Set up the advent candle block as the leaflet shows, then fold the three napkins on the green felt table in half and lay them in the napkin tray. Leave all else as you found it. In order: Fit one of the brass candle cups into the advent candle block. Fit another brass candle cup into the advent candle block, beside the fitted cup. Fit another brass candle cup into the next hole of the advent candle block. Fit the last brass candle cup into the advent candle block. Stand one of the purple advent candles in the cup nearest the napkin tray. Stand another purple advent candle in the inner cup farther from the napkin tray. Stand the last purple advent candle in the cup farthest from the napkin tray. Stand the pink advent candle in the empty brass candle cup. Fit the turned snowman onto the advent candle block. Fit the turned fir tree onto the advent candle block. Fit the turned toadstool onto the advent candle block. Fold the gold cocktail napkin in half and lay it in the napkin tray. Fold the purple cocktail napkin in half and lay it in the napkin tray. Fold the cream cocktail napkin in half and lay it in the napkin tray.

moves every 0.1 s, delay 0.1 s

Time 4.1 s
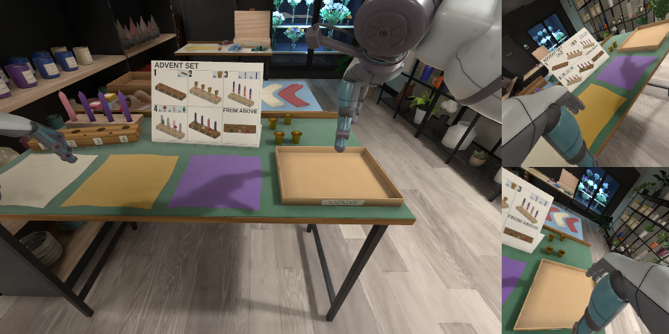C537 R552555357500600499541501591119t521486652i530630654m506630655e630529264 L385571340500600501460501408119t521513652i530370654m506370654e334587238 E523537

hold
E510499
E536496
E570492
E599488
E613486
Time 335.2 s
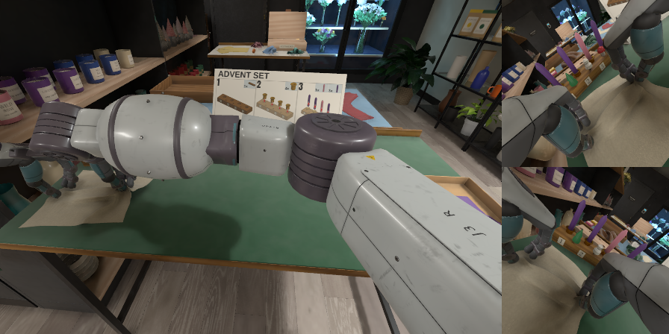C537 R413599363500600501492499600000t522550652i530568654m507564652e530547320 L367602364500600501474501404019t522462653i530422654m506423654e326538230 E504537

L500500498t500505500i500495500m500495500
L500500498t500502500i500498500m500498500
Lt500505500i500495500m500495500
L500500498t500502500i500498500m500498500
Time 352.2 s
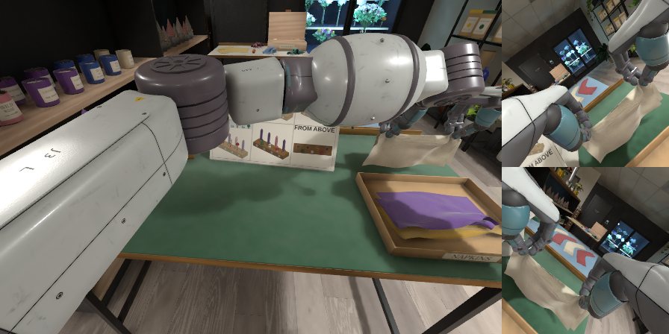C537 R644571383502597526490475596000t522550652i530568654m507564652e666537233 L599570387501597525476525406000t522447651i531432653m506434652e477528325 E504537

hold
hold
hold
hold
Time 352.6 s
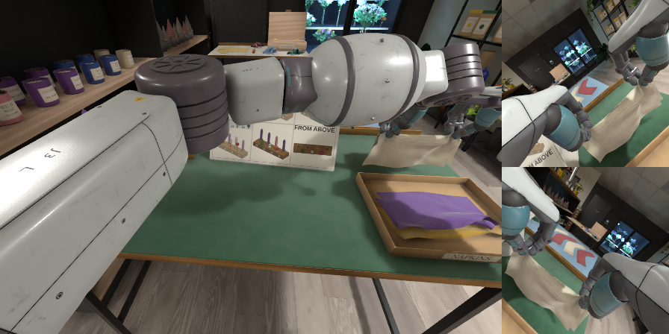C537 R644571383502597526490475596000t522550652i530568654m507564652e666537233 L599570387502597525476525406000t522447651i531432653m506434652e477528325 E504537

hold
hold
hold
hold
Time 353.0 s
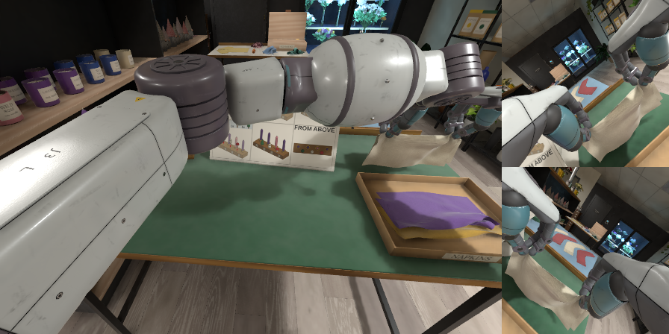C537 R644571383502597526490475596000t522550652i530568654m507564652e666537233 L599570387502597525476525406000t522447651i531432653m506434652e477528325 E504537

hold
hold
R500503500 L500503499
R501506499 L501507498
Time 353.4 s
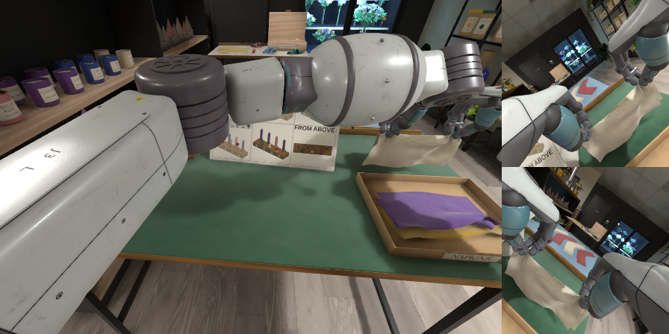C537 R644571383502597526490474596000t522550652i530568654m507564652e666537233 L599570387502597525476525406000t522447651i531432653m506434652e477528325 E504537

R501509498 L501509497
R501510496 L501509495
R501510494 L500507491
R501508492 L500506488e497498500
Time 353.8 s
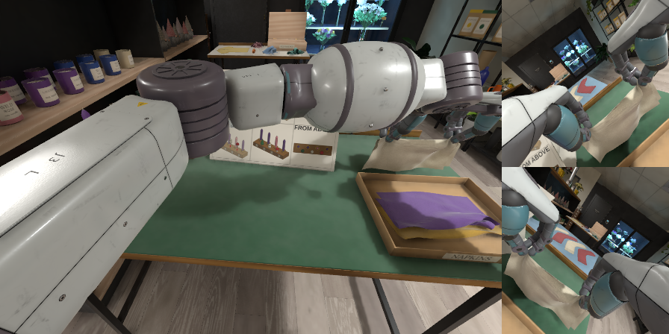C537 R644575382502597526490475596000t522550652i530568654m507564652e666537232 L599574385502597525476525406000t522447651i531432653m506434652e477530325 E504537

R500506490 L499504486e498499501
R499504487 L499503485e497500501
R499505485 L498504485e495501501
R499502486 L499501486
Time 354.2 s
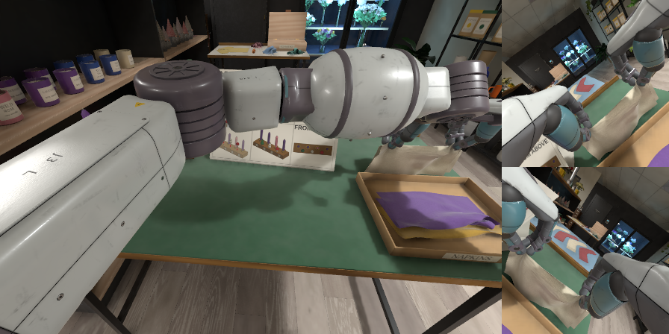C537 R644577378502597526490474596000t522550652i530568654m507564652e667538228 L599576379502597526476525406000t522447651i531432653m506434652e476530326 E504537

R498502486 L498502486
R499502486 L499503486
R499502487 L499502486
R500502487 L499501486
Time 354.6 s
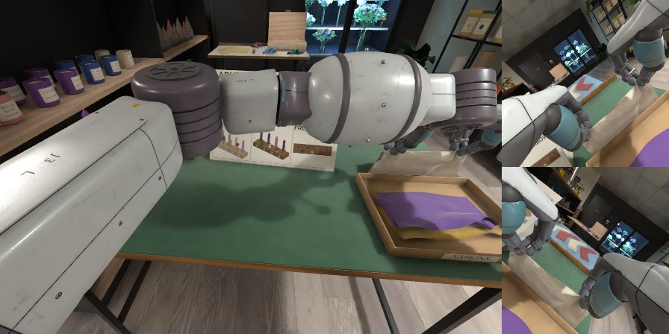C537 R643578372502597526490474596000t522550652i530568654m507564652e668538222 L598577374502597526476525406000t522447651i531432653m506434652e474530326 E504537

R499502486 L499502486
R499502486 L499502486
R499502487 L499504486e500497500
R500502487500499501500 L499504486e500497500
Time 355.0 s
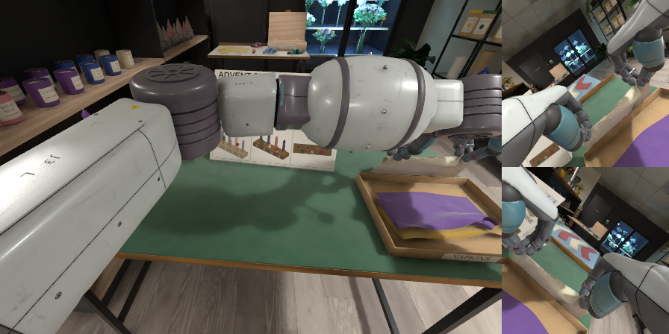C537 R643579366502597526490474596000t522550652i530568654m507564652e669538217 L598578368502597526476525406000t522447651i531432653m506434652e474531326 E504537

R499504487 L499505486
R500505487 L499506486501500500500
R499505488500500500500 L499507487
R499505487 L499507487
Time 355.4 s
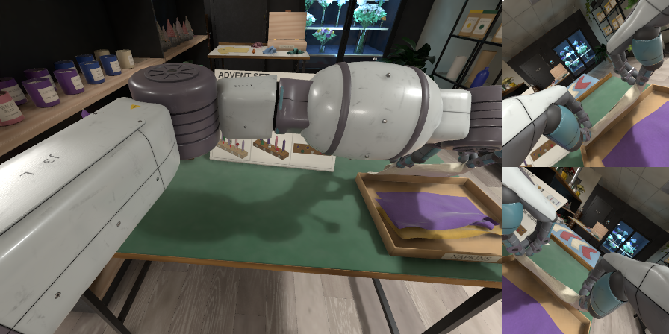C537 R643580362502596526490474596000t522550652i530568654m507564652e669538211 L597579363502596526476526407000t522447651i531432653m506434652e473531326 E504537

R499506487501500500500 L499507488
R499507487 L499507487501500501500
R499507488501500500500 L499508487
R500506488501500500500 L499508487501500500500e501501500
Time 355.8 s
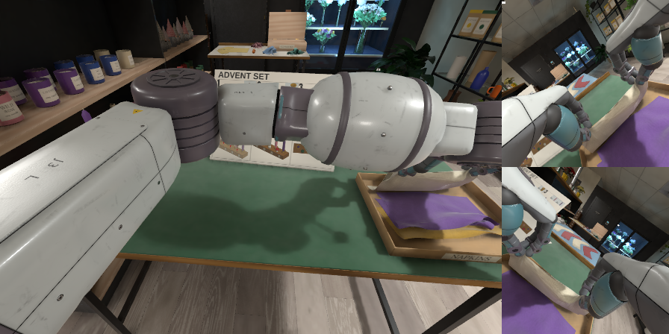C537 R642583356502596527490473596000t522550652i530568654m507564652e670538206 L597583357502596528476527407000t522447651i531432653m506434652e473533327 E504537

R499507488501500500500 L499508488501500500500e501501500
R500507488501500500500 L499508488501500500500
R499508489501500500500 L500509488501500500500
R500508489502500500500 L500509488502500500500e501514500
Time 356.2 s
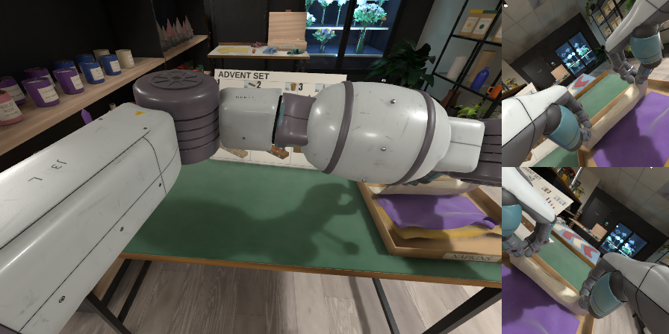C537 R642586351502596529490471595000t522550652i530568654m507564652e670537200 L596586352502596529476529407000t522447651i531432653m506434652e474533326 E504537

R500509489 L499509489e501519500
R499509489501500500500 L499510489502500500500e500520500
R499509490502500500500 L499510490
R500510490502500500500 L499510489502500500500
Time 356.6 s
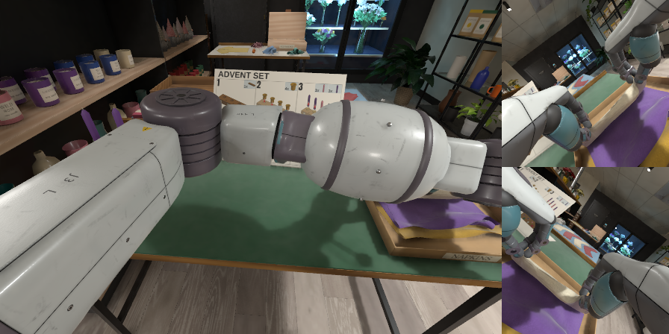C537 R641588348502595531490470595000t522550652i530568654m507564652e670537195 L596589348502595531476531408000t522447651i531432653m506434652e474540326 E504537

R500510490502500500500 L499510489502500500500e502511499
R499510490502500500500 L499511490e503517498
R499510491 L499512491501500500500e501520498
R499511492 L500512491e501519498
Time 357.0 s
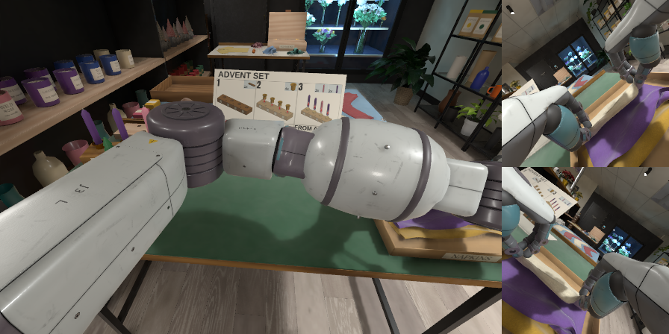C537 R641593343503594534490466594000t522550652i530568654m507564652e669537191 L596594344502594533476533409000t522447651i531432653m506434652e475545326 E504537

R500511493 L500511492e502515498
R500509494 L500509494e501509499
R500507495 L499507496e501504499
R500505496 L499506497
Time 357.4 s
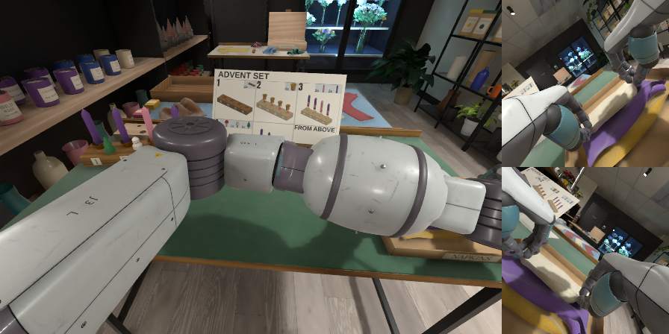C537 R641597341502594534490466594000t522550652i530568654m507564652e669536188 L596597341502594534476534409000t522447651i531432653m506434652e475551325 E504537

R500503498
L500502499
hold
hold
hold
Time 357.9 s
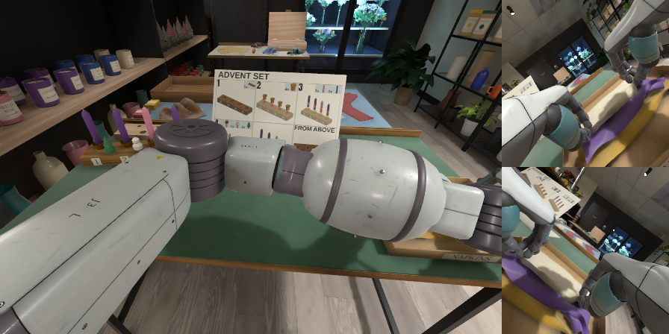C537 R641598340502594534490466594000t522550652i530568654m507564652e669536188 L596599340502594534476534409000t522447651i531432653m506434652e475552325 E504537

hold
R500499500t502519493i500486495m500498499 L500499500t502487496i499509497m501500500
Rt501509497i500493498m500502501 Lt501490497i499507498m500499501
R500499499t499497500i500501500m499507502 L500499499t501495498i499505498m500498501
R500499499t499495501i500502500m499507502 L500499499t500503501i499500500m500496502
R500498499t499491501i500506500m499509501 L500498499t500511502i500494501m500492502
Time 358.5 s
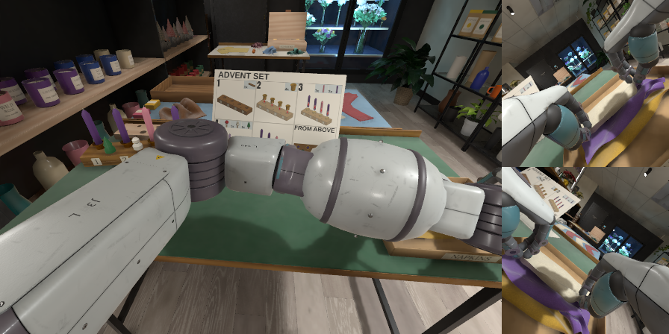C537 R641598340502594534490466594000t522550652i530569654m506566653e669536187 L596599340502594534476534409000t521447651i530431654m506433653e475552325 E504537

Rt500494502i500504501m500503501 Lt501509502i500497501m500496501
R500499500t500494501i500505501m500504501 Lt500511502i500494501m500495501
R500499500t500498500i500502500 L500499499t500503500i500499500m500499500
Rt500496500i500504500m500505500 Lt500504500i500496500m500496500
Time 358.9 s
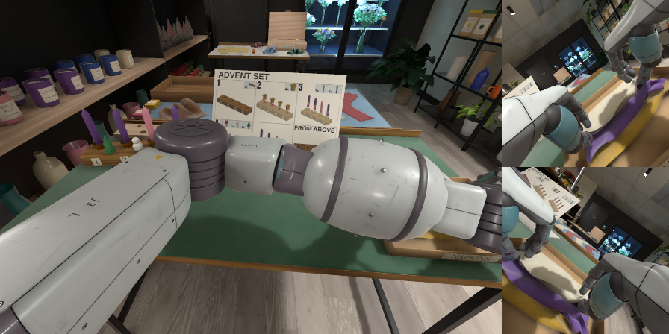C537 R641597339502594534490466594012t521542654i530574655m506574655e669536187 L596598340502594534476534409010t521457653i530427655m506427654e475552325 E504537

R500499499t500501500i500500499m500500499 L500498499t500500499i500499500m500499500
R500499499t500497500i500503500m500502500 Lt500504500i500496500m500496500
R500498499t500499500i500501500 Lt500502500i500499500m500499500
Rt500495499i500505500m500505500 L500499500t500505500i500495500m500496500
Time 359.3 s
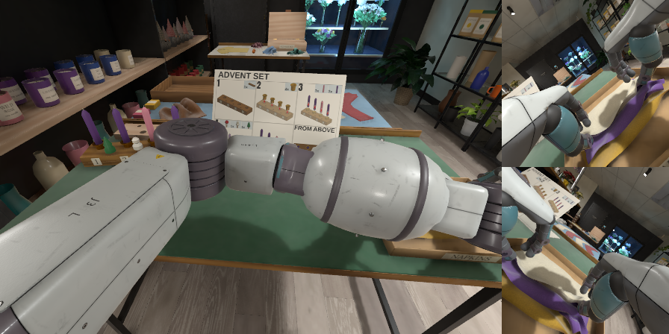C537 R641597339502594534490466594016t521540654i530576654m506576654e669536187 L596598339502594534476534409016t521460653i530424655m506423654e475552325 E504537

R500498499t500499500i500501500m500501500 L500498499t500502500i500498500m500498500
R500497497t500496500i500504500m500503500e500502496 L499496497t500504500i500495500m500495500
R500495493t500498500i500502500e499503493 L499494494499500500500t500502500i500499500m500498500
R500494491499500500500t500495500i500505500m500505500 L499492493t500505500i500496500m500496500
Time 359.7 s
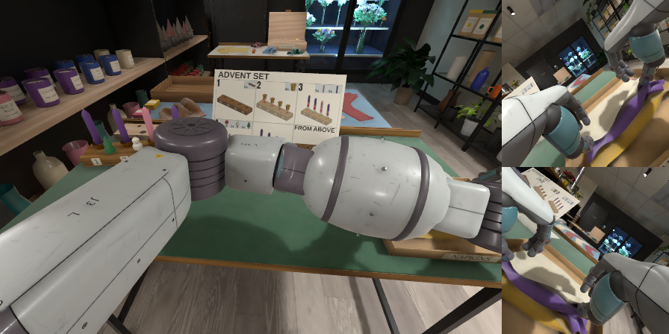C537 R641596339503594534490466594022t521537653i530579654m506579655e669536186 L595597339502594534476533409023t521464653i530420655m506420654e475551325 E504537

R500493491t500499500i500501500m500501500 L499491493t500502500i500499500m500499500
R500493492499500500500t501496500i500503500m500504500 L499492494t500504500i500495500m500496500
R500493492t501499500i500501500m500501500 L499492494499500500500t500501500i500498500m500498500
R500491494497500500500t500495500i500505500m500505500 L499490496497500501500t500505500i500495500m500495500e499493501
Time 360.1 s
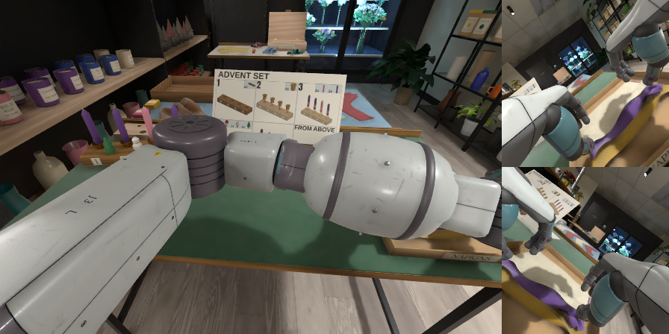C537 R641594335503594533490467594029t521533653i530583654m505583655e668536182 L595594336502594533476533409030t521467653i530417655m506417654e475550325 E504537

R501489496496500500500t500499500i500501500m500501500 L499488497496500501500t501502500i500499500m500499500e500492501
R501488497495500501500t500496500i500504500m500504500 L499486499495500500500t501505500i500496500m500496500e499493501
R501488497495500501500t500499500i500501500m500501500 L499488498495500500500t500502500i500499500m500499500e498494501
R501487497495500500500t500495500i500504500m500504500 L499487499495500500500t500505500i500496500m500495500e499490501
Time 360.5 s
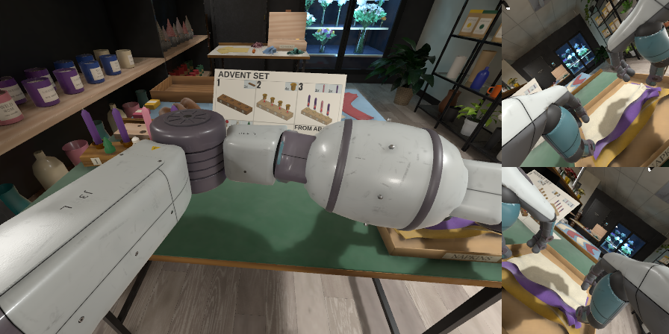C537 R641589333502596529490472595036t521530653i530586654m505586655e668535181 L594589334502596529475528407038t521471653i530413655m506413654e475548326 E504537

R500488497495500500500t500499500i500501500m500501500 L500487499495500501500t500501500i500499500m500498500e499486501
R500488499494500500500t500496500i500504500m500504500 L499486501494500501500t500504500i500496500m500496500e499483501
R499487501494500501500t500499500i500501500m500501500 L498485503494500500500t500501500i500498500m500499500e495481502
R498486503494500500500t500495500i500504500m500504500 L497486505494500500500t500505500i500495500m500496500e495481502
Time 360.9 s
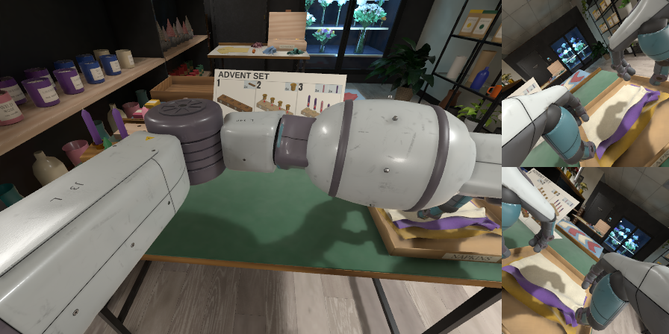C537 R641585331502597523490477597042t521527653i530589654m505589655e668535183 L594585334501597522475522406045t521475653i530410655m506409654e475543326 E504537

R498486503494500500500t500499500i500501500m500501500 L497485505494500500500t500502500i500499500m500499500e496481501
R498486503494500500500t500496500i500504500m500504500 L498485504494500500500t500505500i500496500m500496500e495481501
R499487502495500501500t500494500i500506500m500506500 L498486503495500500500t500506500i500494500m500494500e497481500
R500492501496500500500t500492500i500508500m500508500 L499492502m500494500
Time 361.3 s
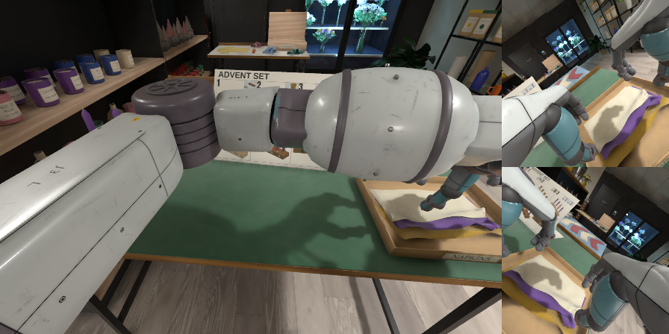C537 R640579332501599514490487599049t521524653i530592655m505593655e669535188 L593578335501599513475513404052t521478653i530406655m506406655e473535327 E504537

L500495501499500500500
hold
hold
hold
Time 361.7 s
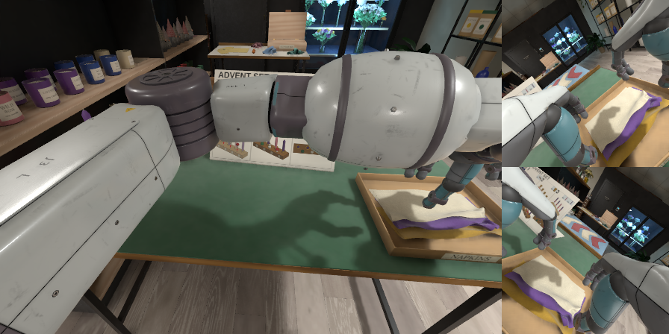C537 R640577332501599510490490599064t521516653i530600654m505600655e669536191 L593576336501599511475510404063t521484653i530400655m506400655e472532327 E504537

R500499499t501499500 L491498500499500500500t500502500i500498500m500498500e492487501
R500498498 L481494500t500501500i500499500m500499500e480478503
R499496497t500498500i499501500m501501500 L470489500498500500500t500504500i500496500m500496500e471479504
R498496496t500499500 L463488498497500501500t500501500i500499500m500499500e467488504
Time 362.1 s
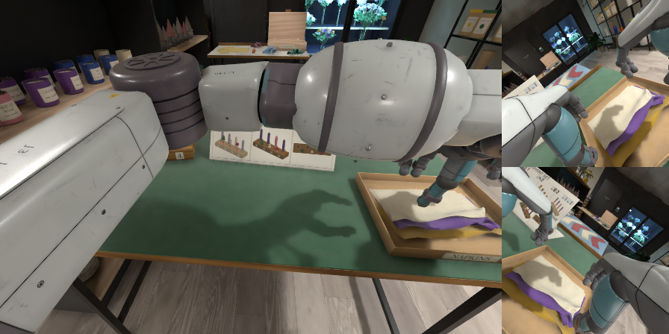C537 R640576332501599510490490599065t521516653i530600654m505601655e669535190 L588574335501600510475510404065t521485653i530399655m506399655e468527327 E504537

R499495496t500498500i500502500m500502500 L458487500497500501500t500504500i500496500m500496500e461493504
R500496495499500500500t500499500 L455490500497500500500t500501500i500499500m500499500e456499504
R500496495t500497500i500503500m500503500 L454494500497500500500t500505500i500496500m500496500e454502503
R500495496t500499500i500501500m500501500 L453496500t500501500i500499500m500499500e456501500
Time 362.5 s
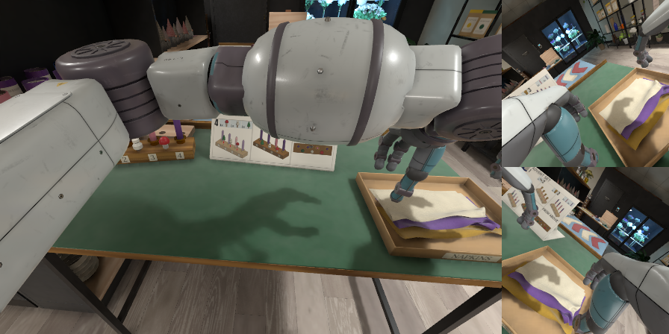C537 R640574330501600510490490599068t521514653i530602654m506602655e669535189 L571569335501600506475506403072t521488653i530396655m506396655e453524329 E504537

R500495495499500500500t500497500i500503500m500502500 L453498501498500501500t500504500i500496500m500496500e456500498
R500495494t500499500i500501500 L453499501498500501500t500501500i499499500m500499500e454502497
R500497494t500497500i500503500m500503500 L453500502498500501500t501505500i499496500m500496500e454502495
R500496495499500501500t500499500i500501500m500501500 L453499503498500501500t501501500i500499500m500499500e453501493
